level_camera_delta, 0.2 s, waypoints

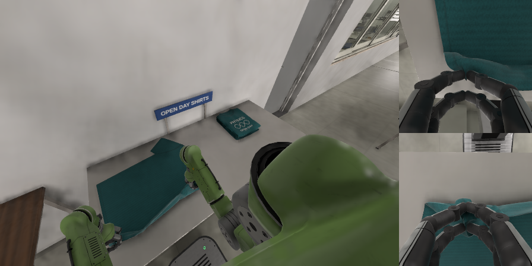R -22 736 317, 7 99 -9, -82 0 -57, 0, tips 18 -3 146, 18 5 148, -18 8 144, -18 -7 144. L -394 799 62, 12 98 -17, 82 0 57, 0, tips 18 8 143, 18 -8 143, -18 -5 142, -18 5 142. Base. Head -34 46. Camera 1680, 0 72 70, 100 0 0

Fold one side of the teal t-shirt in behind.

R490497513499500500500t500532476i500451457m500459469r500540469 L494499507499500499500t500474483i500538472m500535474r500465474 B500500500
